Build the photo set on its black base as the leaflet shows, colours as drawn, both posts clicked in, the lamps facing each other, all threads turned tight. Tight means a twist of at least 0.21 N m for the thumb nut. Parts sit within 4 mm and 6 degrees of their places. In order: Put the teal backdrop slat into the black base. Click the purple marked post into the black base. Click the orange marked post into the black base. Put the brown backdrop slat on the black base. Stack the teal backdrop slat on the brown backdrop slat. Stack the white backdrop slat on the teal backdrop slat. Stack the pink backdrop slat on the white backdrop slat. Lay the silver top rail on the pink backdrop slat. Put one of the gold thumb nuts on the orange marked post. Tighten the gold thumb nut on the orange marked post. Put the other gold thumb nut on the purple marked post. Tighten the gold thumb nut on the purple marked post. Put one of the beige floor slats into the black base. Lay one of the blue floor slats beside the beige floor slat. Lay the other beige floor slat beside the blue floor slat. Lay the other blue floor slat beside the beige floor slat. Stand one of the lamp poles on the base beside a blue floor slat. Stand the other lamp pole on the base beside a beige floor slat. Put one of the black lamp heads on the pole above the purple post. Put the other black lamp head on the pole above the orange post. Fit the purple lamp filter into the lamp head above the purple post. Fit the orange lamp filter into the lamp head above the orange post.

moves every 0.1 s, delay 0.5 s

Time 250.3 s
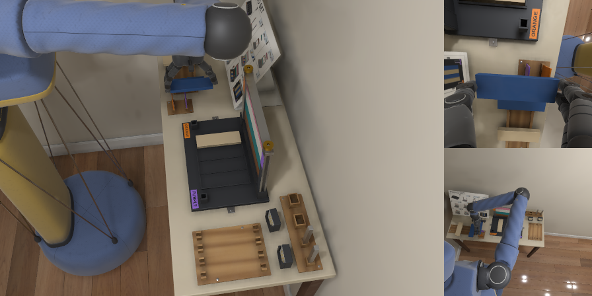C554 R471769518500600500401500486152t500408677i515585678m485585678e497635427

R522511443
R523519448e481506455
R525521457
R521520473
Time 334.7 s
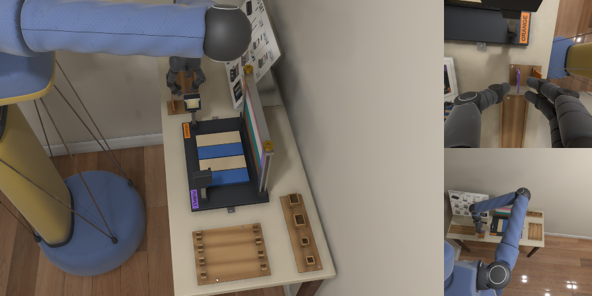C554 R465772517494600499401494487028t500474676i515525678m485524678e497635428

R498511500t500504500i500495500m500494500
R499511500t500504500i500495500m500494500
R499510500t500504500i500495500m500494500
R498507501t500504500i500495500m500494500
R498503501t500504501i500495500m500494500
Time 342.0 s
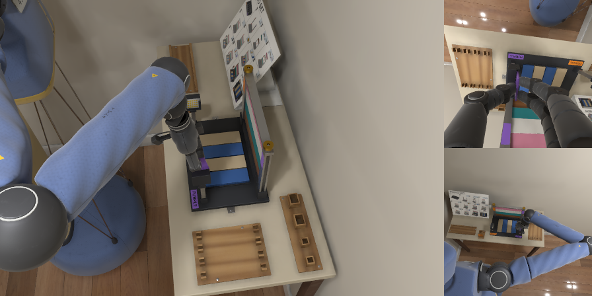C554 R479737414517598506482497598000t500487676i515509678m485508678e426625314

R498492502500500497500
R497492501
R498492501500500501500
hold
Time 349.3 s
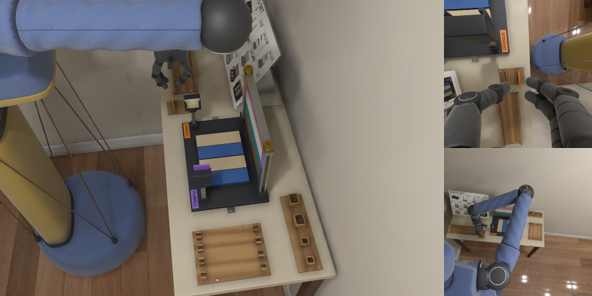C554 R454759513494600498400494498028t500474676i515525678m485525678e497628426

hold
hold
hold
hold
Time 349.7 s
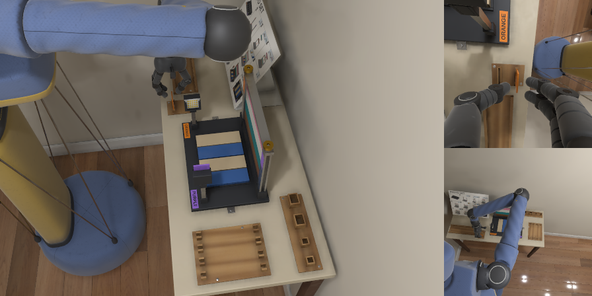C554 R452772515493600498401493487028t500474676i515524678m485525678e497637430

R499500500
hold
R499499501
hold
hold
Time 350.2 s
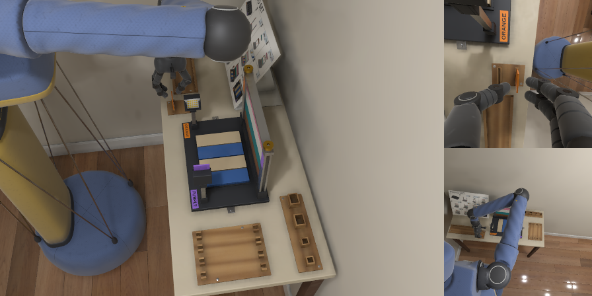C554 R452772515493600498401493487028t500474676i515524678m485525678e497637430

R499503500500500499500t500504500i500494500m500495500
R499507500
R499510500t500504500i500494500m500495500
R499511501t500504500i500494500m500495500
R498509501t500504500i500494500m500495500
R498506501t500504500i500494500m500495500
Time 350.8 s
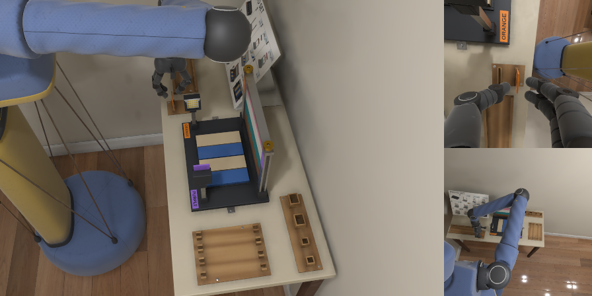C554 R453772515493600498401493487028t500474676i515524678m485525678e497638430

Rt500504500i500494499m500495500
R499500500t500504500i500494499m500495500
Rt500504500i500494500m500495500
Rt500504500m500495500
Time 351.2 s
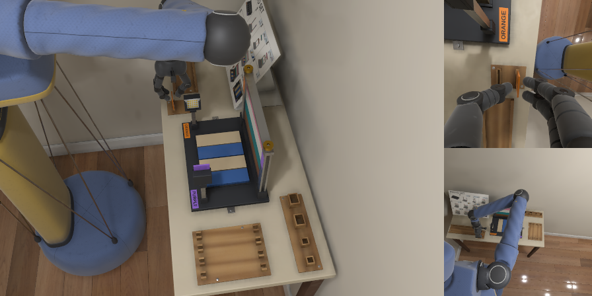C554 R453776515494600498401494487018t500478676i515518678m485519678e497641430

Rt500501500i500501500m500495500
Rt500504498i500497498m500497498
Rt500509496i500493496m500494497
Rt500513494i500489495m500492496
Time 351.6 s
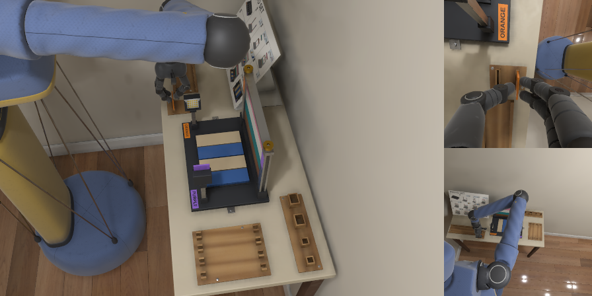C554 R453778515494600499401494487006t500483676i515511678m485513678e497643431

R498496501e500497499
R498492501i500489496e501493496
R499484500500502499500e501488494
R500476499500506499500i500490496e501484490
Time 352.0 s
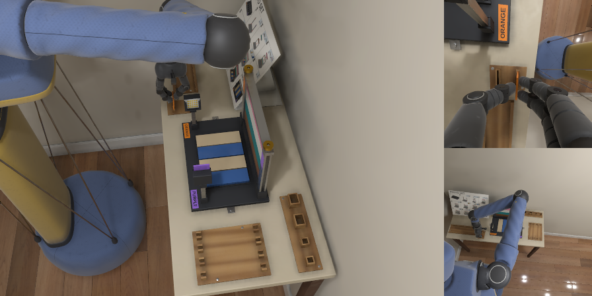C554 R453778515494600499401494487002t500485677i515509678m485509679e497643430

R502465496501514497500e500478484
R502457492501522496500
R505453488502528495500
R506453486503532495500e496467470
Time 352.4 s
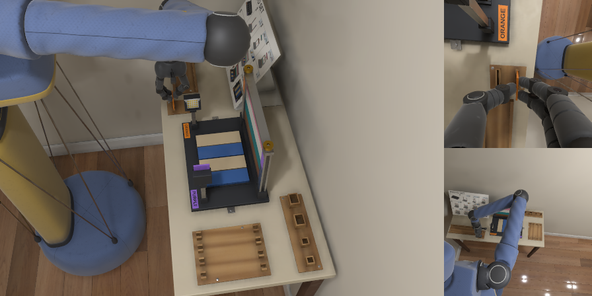C554 R452777515494600499401494487000t500487676i515508677m485509678e497641431

R508454484503534496500
R509456484504535497500
R511459482505535497500
R514460479505536497500e488472461
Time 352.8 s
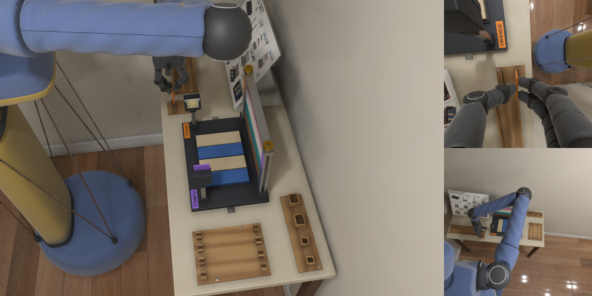C554 R454763513498600501400498507000t500487676i515508678m485509678e497632425

R517464474505535498500
R519469470505534499500
R521483466505531501500
R521496466504526502500e480503446
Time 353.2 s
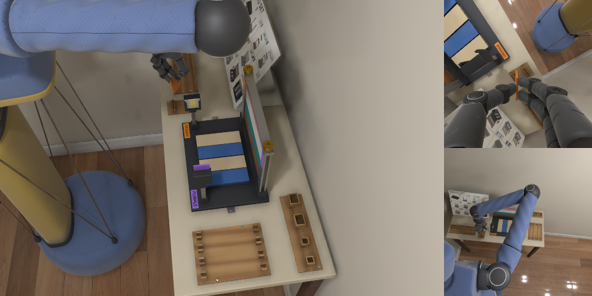C554 R457743506507600506416502555000t500487676i515508678m485509678e495618412

R515507474502519502500e486508462
R507513486501512501500
R502510496
hold
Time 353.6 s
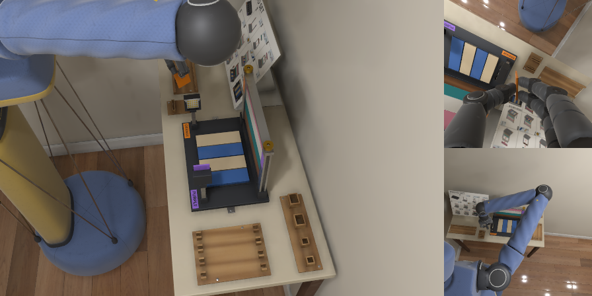C554 R465728495514599509456498590000t500487676i515508678m485509678e488608393

hold
hold
hold
hold
